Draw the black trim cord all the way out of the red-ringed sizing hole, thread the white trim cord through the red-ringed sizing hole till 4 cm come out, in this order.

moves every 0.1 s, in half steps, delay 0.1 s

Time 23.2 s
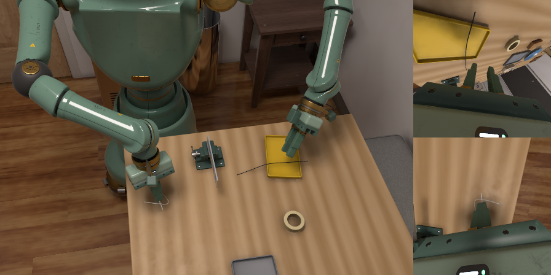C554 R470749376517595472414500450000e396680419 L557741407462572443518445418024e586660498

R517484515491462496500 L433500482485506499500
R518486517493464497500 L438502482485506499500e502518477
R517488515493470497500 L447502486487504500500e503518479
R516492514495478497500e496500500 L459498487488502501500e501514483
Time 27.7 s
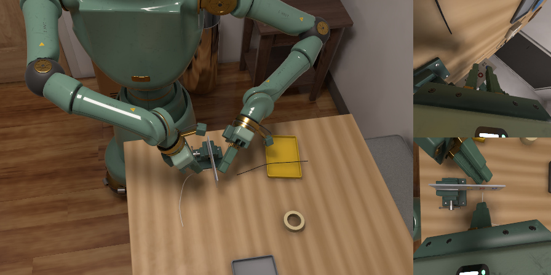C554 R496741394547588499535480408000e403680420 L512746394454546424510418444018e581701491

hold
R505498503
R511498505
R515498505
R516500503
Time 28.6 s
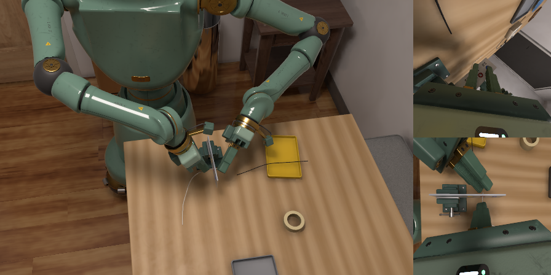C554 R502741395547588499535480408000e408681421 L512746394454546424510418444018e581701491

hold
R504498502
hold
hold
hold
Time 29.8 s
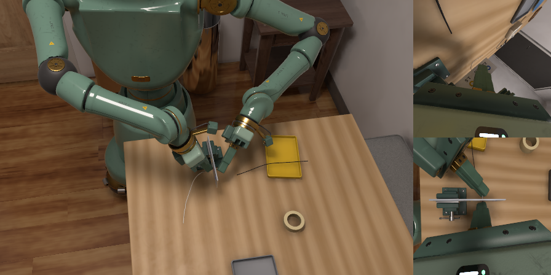C554 R503741395547588499535480408000e410681422 L512746394454546424510418444000e581701491

hold
hold
R500498500
R500496500500500500507 L502498501
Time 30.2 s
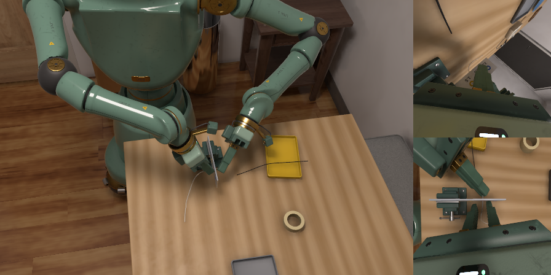C554 R503742396547588499535480408020e410681422 L512746394454546424510418444000e581701491

R492480498496504498500 L506500501
R482462496493508497504 L512500503
R468454498489510495500 L515500505e504492511
R457452502487512494500 L518500504e504492511
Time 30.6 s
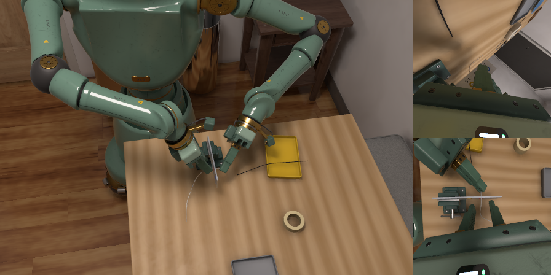C554 R501736395549587494531476408031e407678421 L514746395454546424510418444000e581700491

R445454509487512494500 L518500504e505490509
R436454514489512495504 L520500505e505488509
R436458514489512495500 L520502505
R443466513491512496500 L516502503
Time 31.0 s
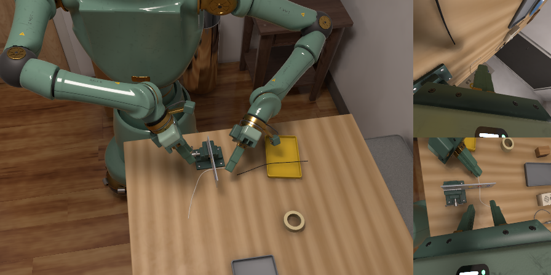C554 R489727396551584481521466408035e392670418 L518746395454546425510418444000e582698493

R465480508495508497500 L511500501
R486492502
hold
hold
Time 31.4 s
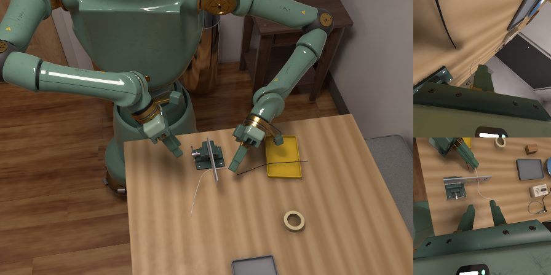C554 R483723398552582475516462409035e383666418 L520746396454546425510418444000e583696494

R499500502 L499500502500500500525
hold
hold
L500498500
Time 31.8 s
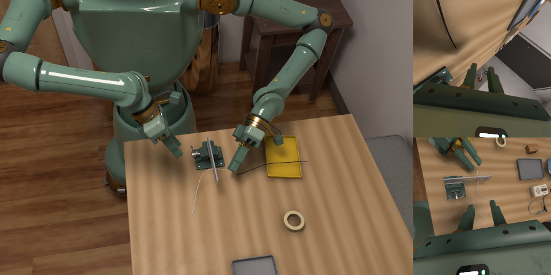C554 R483723398552582475516462409035e383666418 L519747396454546425510418443025e583696494

L501496503500500500510
L510488516503500499500
L520478532504498500500e512458526
L521472534509498500500e513448524
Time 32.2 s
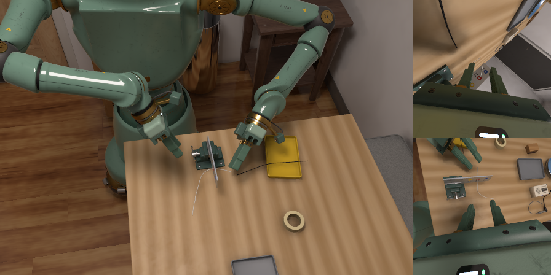C554 R483724398552582476516463409035e383666418 L521745398454547425510419443035e584694495

L519472531513498500500e513442515
L513472524517498501500e511442505
L512470521517498501500e506456510
L514464522522498501500e503472521
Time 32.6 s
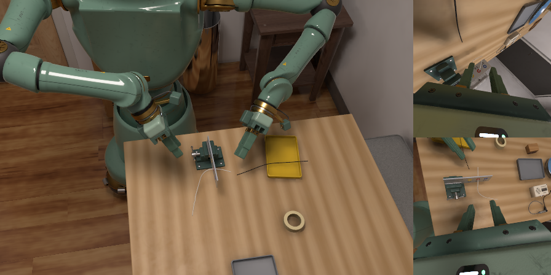C554 R483724398552582476516463409035e383666418 L524739404454554429512425435035e586683498

L514464527523498502500e499490530
L508474519517500501500e499496522
Le500498509
L500496500
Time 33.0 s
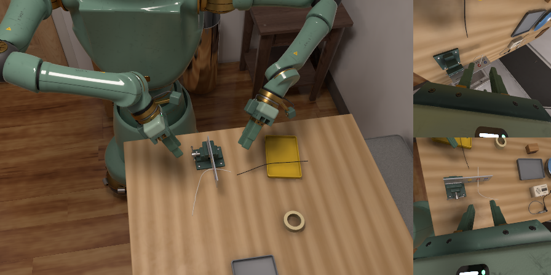C554 R483723398552582476516463409035e383666418 L527733408454563437513434426035e586679503

hold
hold
hold
hold
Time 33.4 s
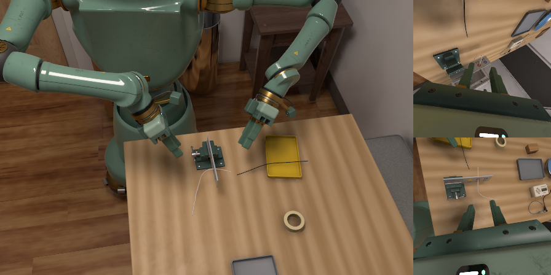C554 R483724398552582476516463409035e383666418 L527733408454563437513435425035e586679503

hold
hold
hold
hold
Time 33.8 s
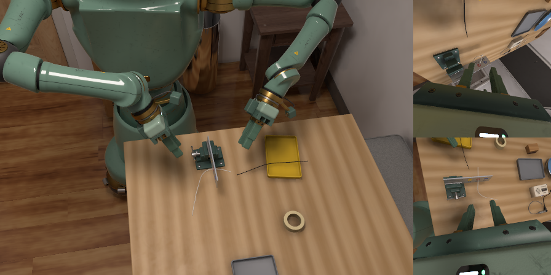C554 R483724398552582476516463409035e383666418 L527733408454563437513435425035e586679503

done
